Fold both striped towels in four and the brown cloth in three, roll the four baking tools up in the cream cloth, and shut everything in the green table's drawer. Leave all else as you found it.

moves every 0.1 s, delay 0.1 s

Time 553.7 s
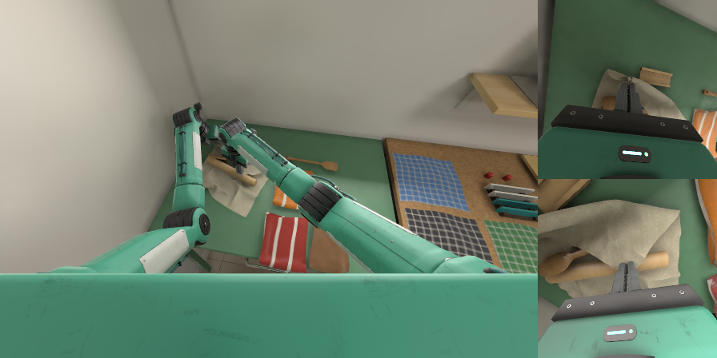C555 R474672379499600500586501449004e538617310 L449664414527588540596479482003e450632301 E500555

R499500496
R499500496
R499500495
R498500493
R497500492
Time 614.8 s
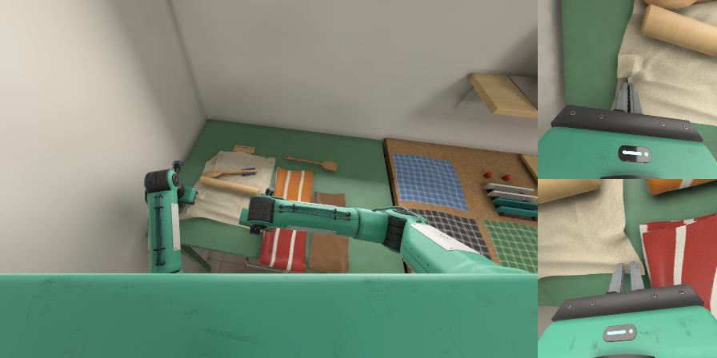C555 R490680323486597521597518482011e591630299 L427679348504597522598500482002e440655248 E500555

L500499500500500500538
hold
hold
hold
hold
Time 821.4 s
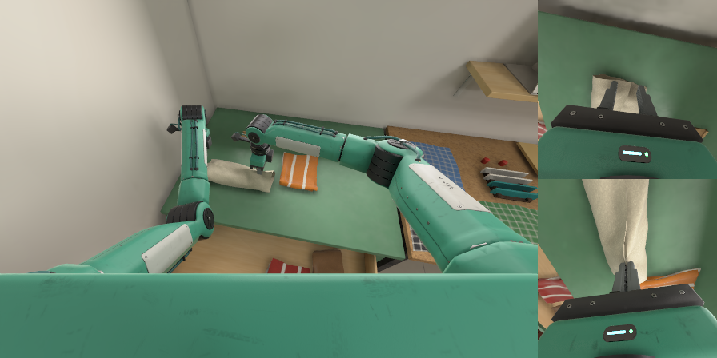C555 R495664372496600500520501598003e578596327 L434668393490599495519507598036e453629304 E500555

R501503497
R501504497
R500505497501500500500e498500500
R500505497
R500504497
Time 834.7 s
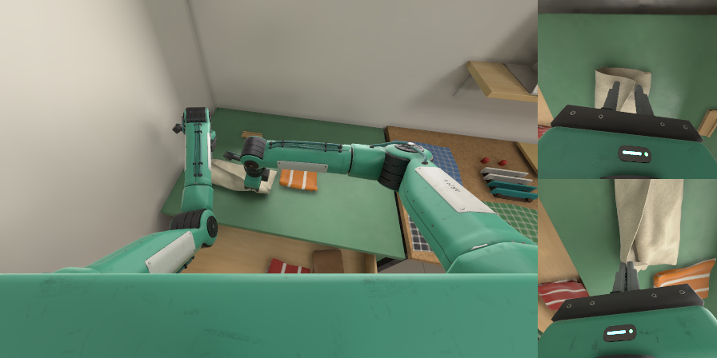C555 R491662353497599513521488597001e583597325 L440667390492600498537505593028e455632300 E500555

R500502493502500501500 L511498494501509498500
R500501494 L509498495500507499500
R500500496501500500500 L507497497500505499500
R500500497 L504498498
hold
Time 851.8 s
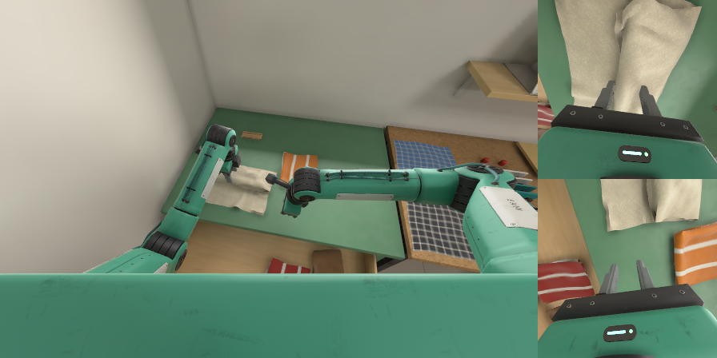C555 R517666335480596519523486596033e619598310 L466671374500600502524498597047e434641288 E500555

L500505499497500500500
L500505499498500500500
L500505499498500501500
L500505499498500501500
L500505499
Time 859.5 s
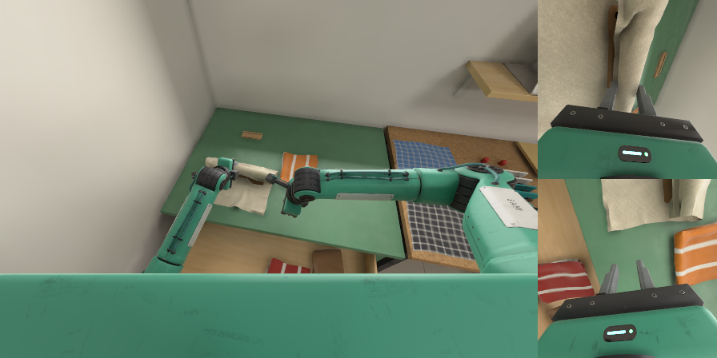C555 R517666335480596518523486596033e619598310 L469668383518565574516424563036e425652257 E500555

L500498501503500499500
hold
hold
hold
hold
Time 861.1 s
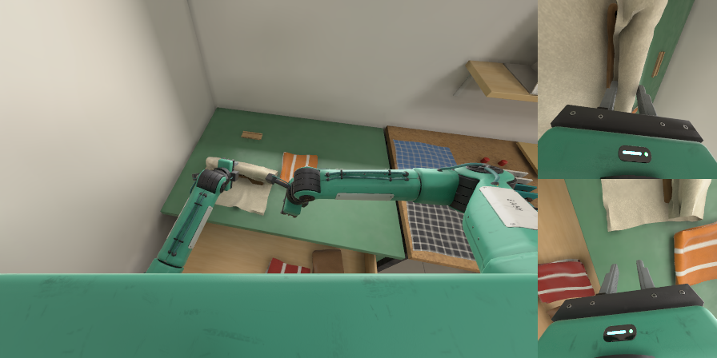C555 R517666335480596518523486596033e619598310 L469670383519563575515423561036e425653256 E500555

L499505495496500501500
L499504494496500502500
L499503494495500502500
L499504493494500502500
L500498501502500500500
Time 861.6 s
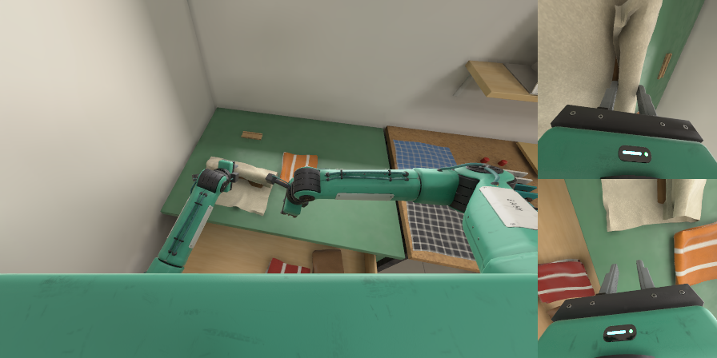C555 R517666335480596519523486596033e619598310 L468672381517568571516427566036e425653256 E500555

hold
hold
hold
hold
hold
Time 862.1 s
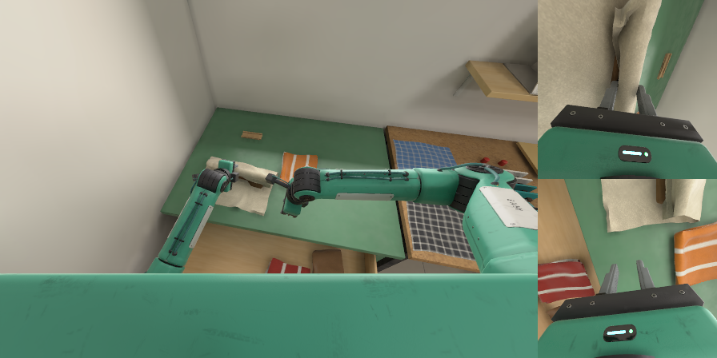C555 R517666335480596518523486596033e619598310 L468671381517567572516426565036e426653256 E500555

hold
hold
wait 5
L500498499
L500497498
L499496497501501499500
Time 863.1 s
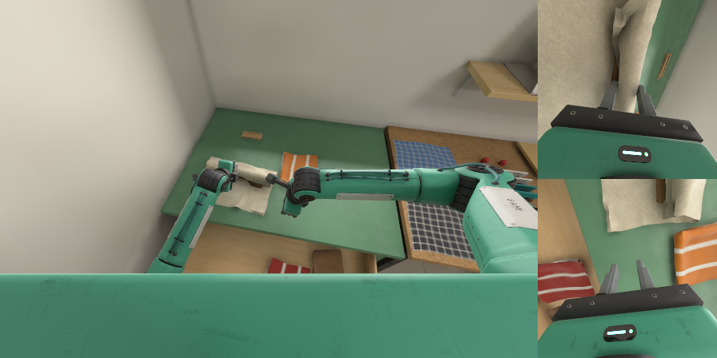C555 R517666335480596518523486596033e619598310 L469671381517567572516426565036e426653256 E500555

L499496496
L499497494
L499499493500501500500
L499500493
L499500494
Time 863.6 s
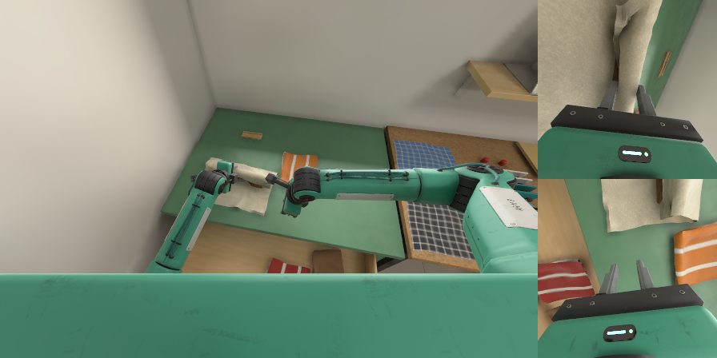C555 R517666335480596518523486596033e619598310 L468670379519567572517425564036e424653254 E500555

L499500494
L499501494
L499502494
L499503494
L499503495499500500500
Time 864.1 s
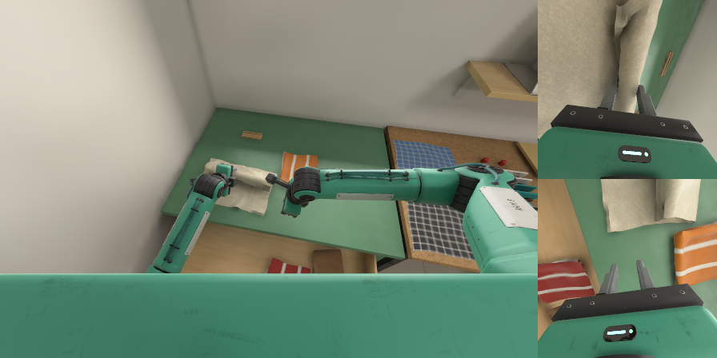C555 R517666335480596518523486596033e619598310 L467672376519567572517425564036e423653251 E500555

L499503496
L499503498
L500503498499500500500
L500502498
hold
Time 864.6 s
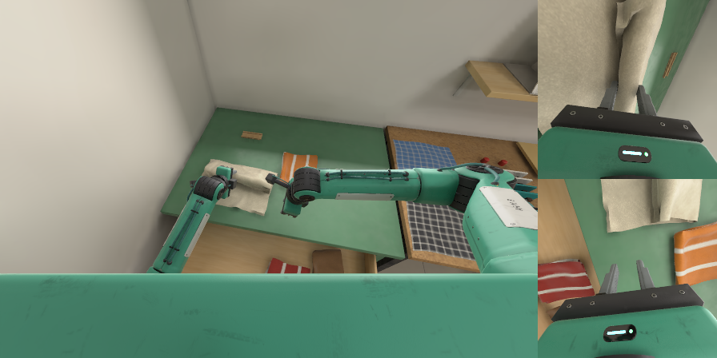C555 R517666335480596518523486596033e619598310 L467674375519568571518427566036e423653250 E500555

hold
hold
hold
L500498500500500500510
L500498501
L500498501
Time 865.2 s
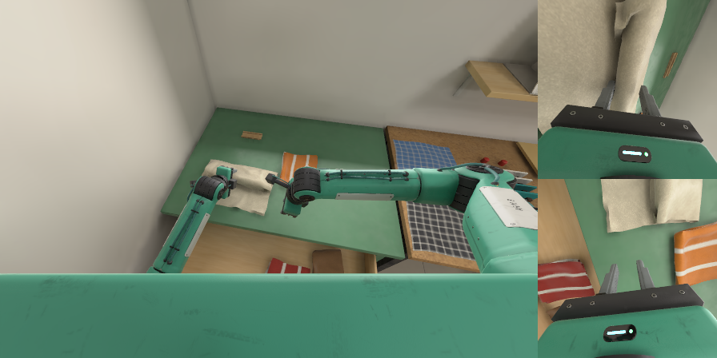C555 R517666335480596518523486596033e619598310 L467674376519568571518427566046e423653251 E500555

L500498501
L500498500
hold
hold
hold
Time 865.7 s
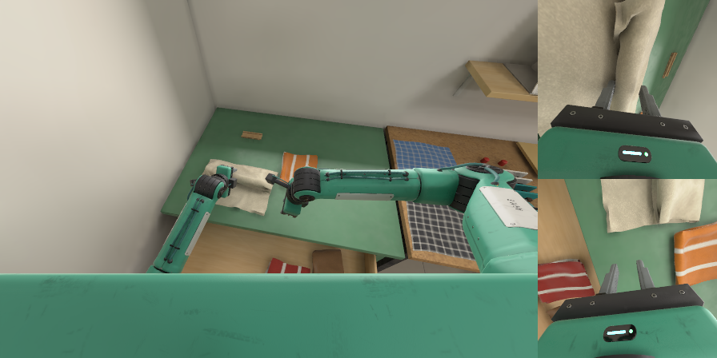C555 R517666335480596518523486596033e619598310 L467673376519568571518427566046e424653251 E500555

hold
hold
hold
hold
hold
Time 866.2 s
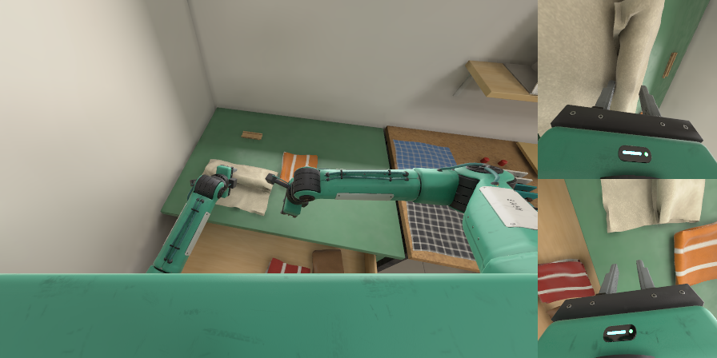C555 R517666335480596518523486596033e619598310 L467674376519568571518427566046e424653251 E500555

hold
L500499499498500500503
L500499498496500501500
L500499498494500502500
L501499498492500502500e499497516
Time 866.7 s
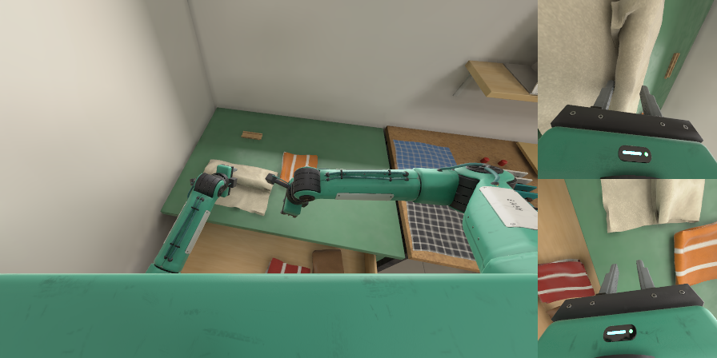C555 R517666335480596518523486596033e619598310 L467674376518571568518430569049e424653252 E500555

L501499499490500502500
L500499498488500503500
L500499498487500504500
L501500498486500504500
L501500498486500503500
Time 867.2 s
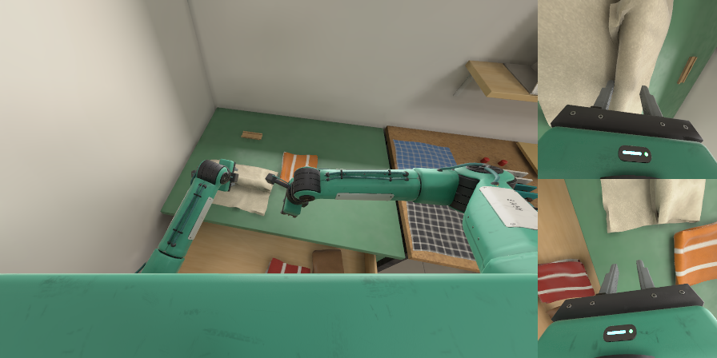C555 R517666335480596518523486596033e619598310 L468674375514584552522446581049e425651262 E500555

L500500498487500503500
L500500498487500503500
L500500498487500503500
L500500499489500503500
L500500499490500503500
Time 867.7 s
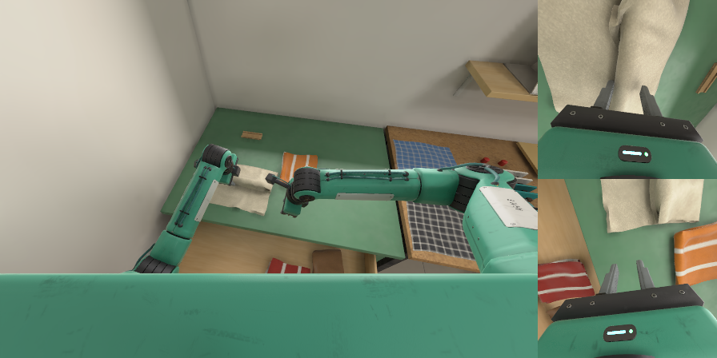C555 R517666335480596519523486596033e619598310 L468675375509595530524469592049e429648273 E500555

L500499499492500502500
L500499499495500502500
L500500498498500501500
hold
L499499499
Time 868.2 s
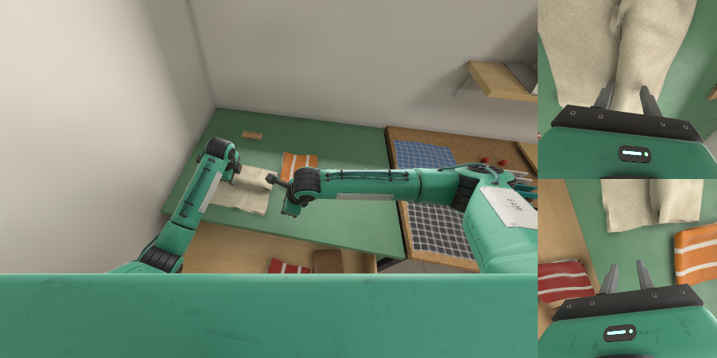C555 R517666335480596518523486596033e619598310 L468675374506598520525479595049e431646279 E500555

hold
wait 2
L499500499498500501500
L499501499495500501500
L499501500492501502500
L499501500491501502500
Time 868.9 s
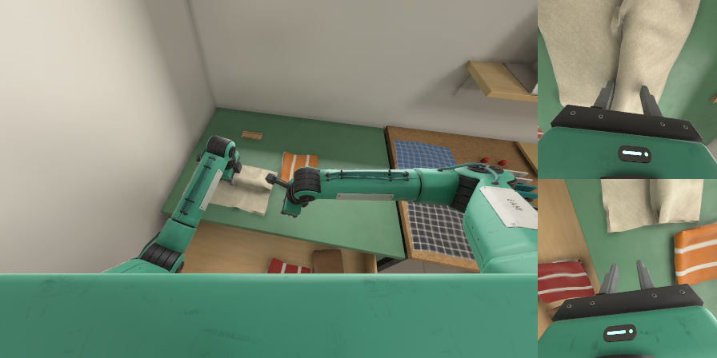C555 R517666335480596519523486596033e619598310 L468675375504599514525486596049e432644282 E500555

L499501499491500502500
L499500498491500503500
L499500499492500503500
L499501499492500502500
L499501499493500502500
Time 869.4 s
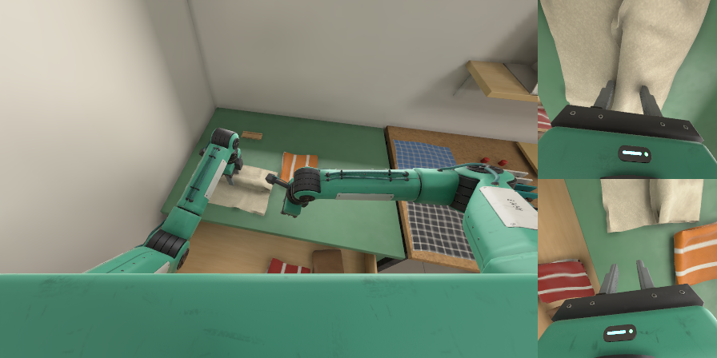C555 R517666335480596519523486596033e619598310 L467676374500600498526502597049e435640290 E500555

hold
hold
L499500499
hold
hold
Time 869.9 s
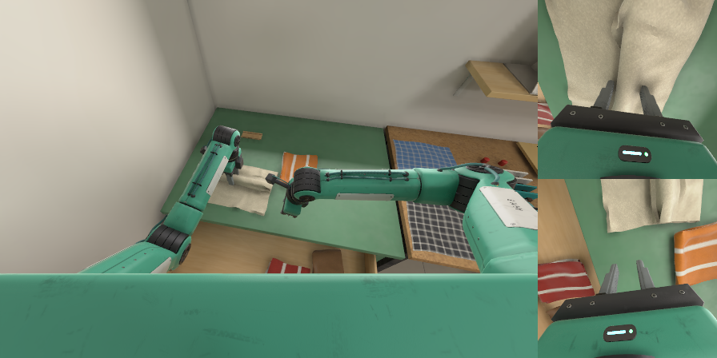C555 R517666335479596519523486596033e619598310 L467676375498600495526506596049e436639291 E500555

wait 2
L499500498500500500496
hold
L499499498500500500496
L500499498
L500499498500500500496
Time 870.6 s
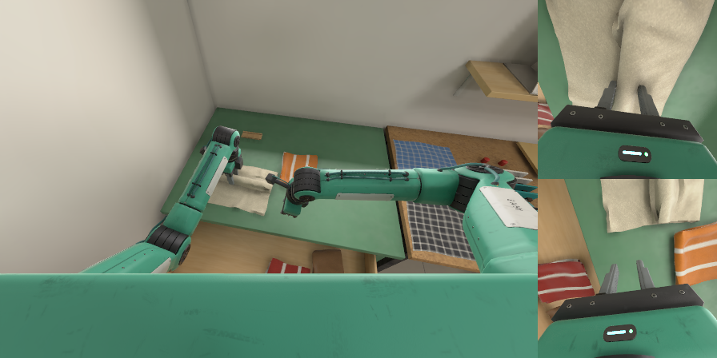C555 R517666335479596518523486596033e619598310 L467676374498600495526505596041e436640291 E500555

L500499498
L499499498500500500496
hold
hold
hold
L500499499500500500496
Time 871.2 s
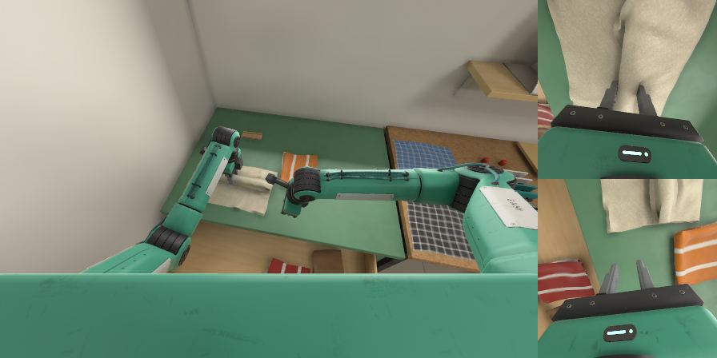C555 R517666335479596518523486596033e619598310 L467676374498600495526505596036e436640290 E500555

hold
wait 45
L499499499500500499505
L500498499502500499500e496499500
L500497499503500499500
L499495499505500499500
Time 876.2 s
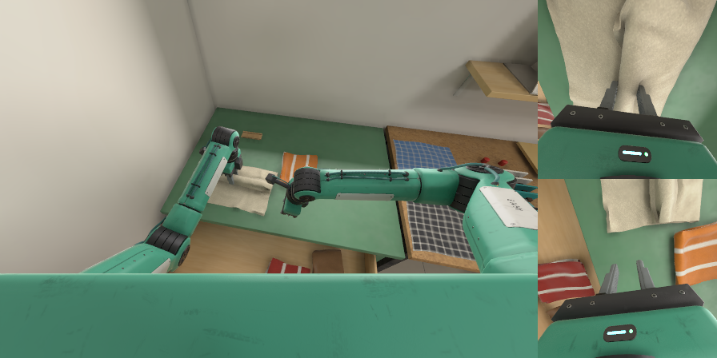C555 R517666335479596518523486596033e619598310 L467676374499600496526504596036e435640290 E500555

L499494499507500498500
L500493499509499497500
L501492500511499497500
L500492500511500497500
L500492501511500497500
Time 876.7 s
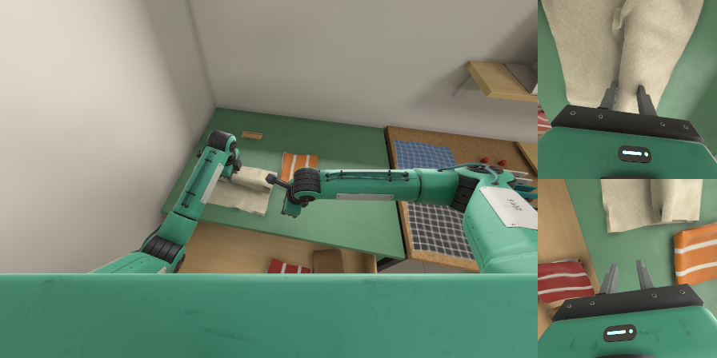C555 R517666335479596518523486596033e619598310 L467674374503599510525490596036e432643284 E500555

L500493501511500497500
L501494502511500497500
L501494502511500497500
L501495502512500497500
L500495503512500497500
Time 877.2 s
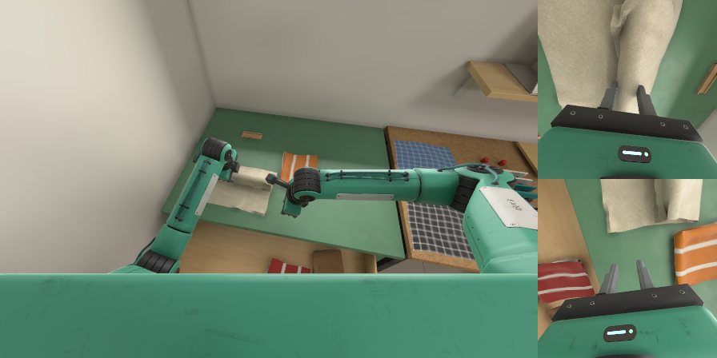C555 R517666335479596518523486596033e619598310 L468671375508595529524469592036e429647276 E500555

L500496503511500497500
L500495503511500497500
L501496503511500497500
L501496503511500497500
L501496503512500497500e494504487
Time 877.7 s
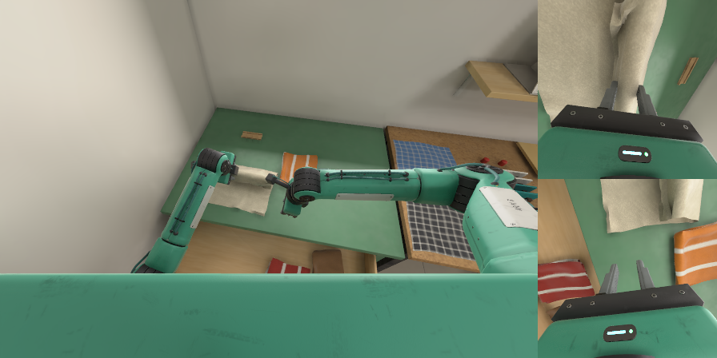C555 R517666335480596518523486596033e619598310 L468669377513587548522450584036e427650268 E500555

L501497503512500497500
L500497504511500497500
L500497504511500497500
L501497504512500497500
L501497504512500497500
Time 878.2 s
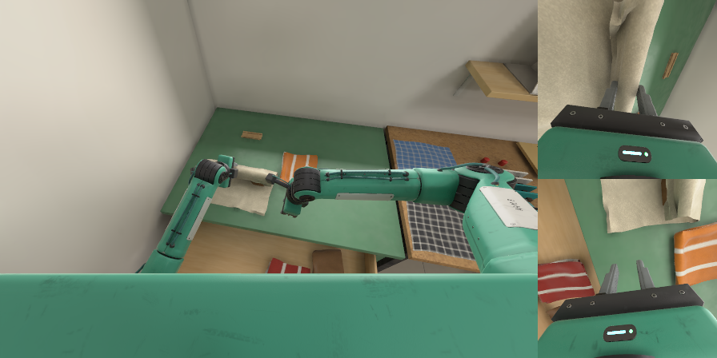C555 R517666335479596518523486596033e619598310 L468668380518572567519431570036e425652258 E500555

L501497504511500497500
L501498504510500497500
L501498503508500497500
L501499502506500498500
L501499501505500499500
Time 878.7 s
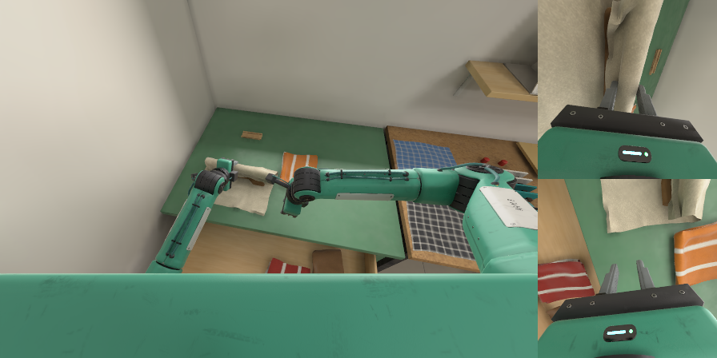C555 R517666335480596518523486596033e619598310 L469667383521560577515420558036e425653254 E500555

hold
hold
hold
hold
hold
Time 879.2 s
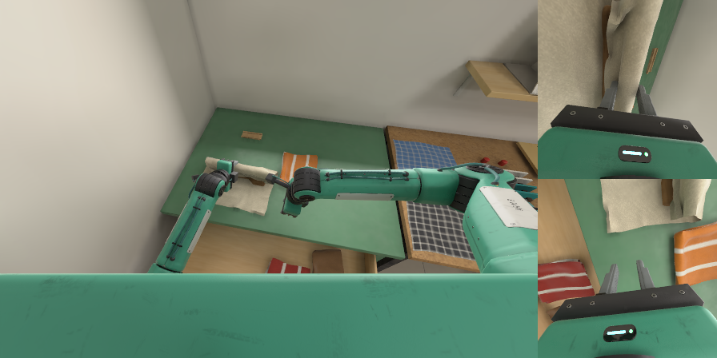C555 R517666335480596518523486596033e619598310 L469667383522556580515417554036e425653253 E500555

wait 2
L499499499
L499500499
L499501499
L499503498499500500500
L499503496
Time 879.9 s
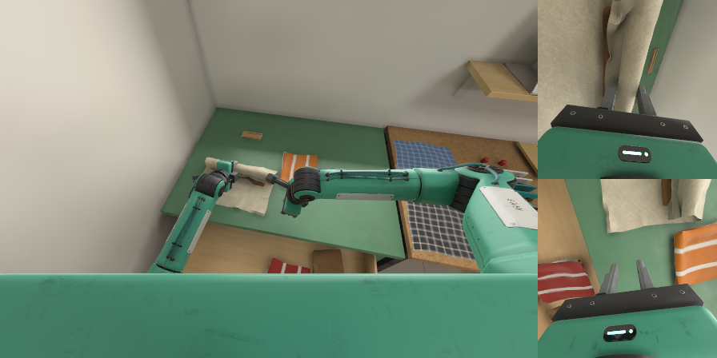C555 R517666335480596518523486596033e619598310 L469668383522556580515417554036e425653253 E500555

L499502495498499500500
L499502494498499501500
L499501493498500501500
L499500493498500500500
L498500493498500500500e495499501
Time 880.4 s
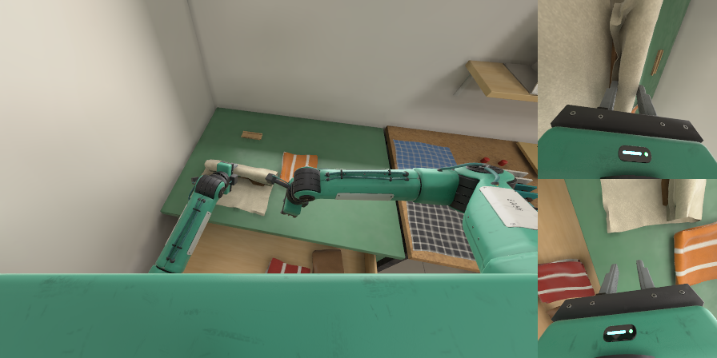C555 R517666335480596518523486596033e619598310 L468670380521560577515420558036e425653251 E500555

L499500493498500501500
L499500493498500501500
L499501493497500500500
L499502494497500500500
L499503495498500501500
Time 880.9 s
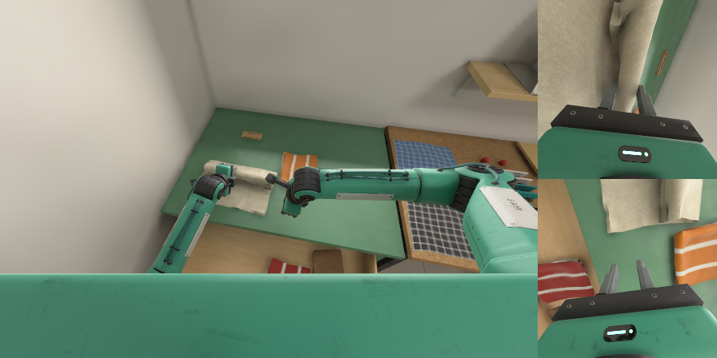C555 R517666335480596518523486596033e619598310 L468671377520563575516423562036e424653250 E500555

L499504496498500501500
L500504497
L500503497499500500500
L500502497499500500500
L499501498499500500500
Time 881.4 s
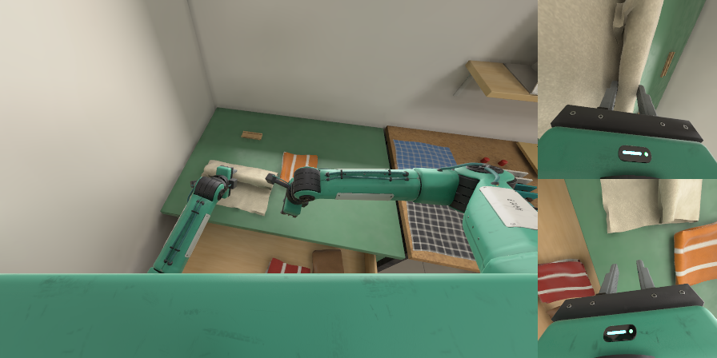C555 R517666335480596518523486596033e619598310 L468673376519566572516425564036e424653250 E500555

hold
hold
hold
hold
hold
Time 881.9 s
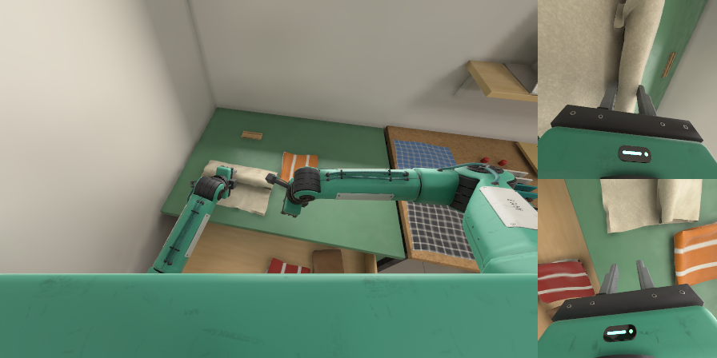C555 R517666335480596518523486596033e619598310 L467674376519567572517425565036e423653250 E500555

L500498500500500500510
L501497501
L501497501
hold
L500498500
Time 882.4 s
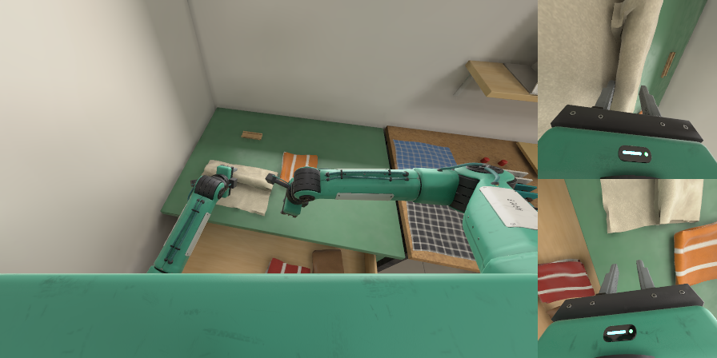C555 R517666335480596518523486596033e619598310 L468673377519567572517426565046e424653251 E500555

hold
hold
hold
hold
hold
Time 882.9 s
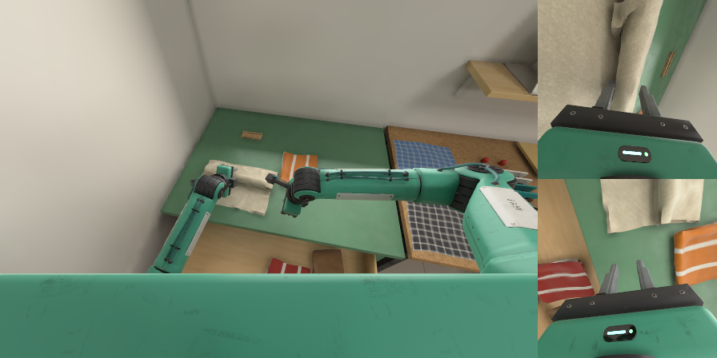C555 R517666335480596518523486596033e619598310 L468673377519567572517426565046e424653251 E500555

hold
R499499499 L499496496499500500500
R497499500500500499500 L499493492498500501500
R495500500 L498489488496500501500
R493500500499501498500 L496487484495501502500
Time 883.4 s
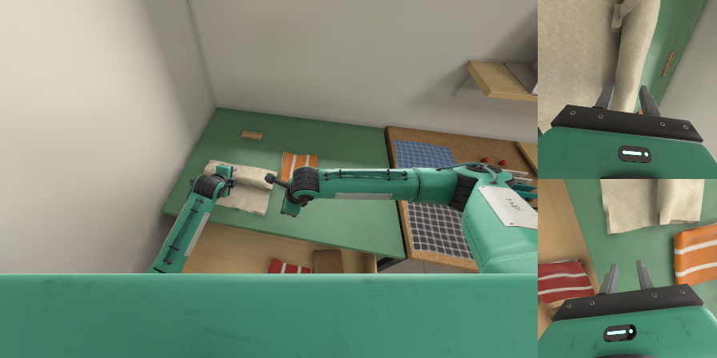C555 R516666335480596518523486596033e618598311 L467671375519568571517427566046e424653251 E500555

R489501501499501498500 L493488481492501503500
R486501502499501497500 L491491479488500504500e492497507
R484502502499501497500 L486494482486499504500e491496512
R484502503499501496500 L481498487486499504500
R484503502498501496500 L476500489485499505500
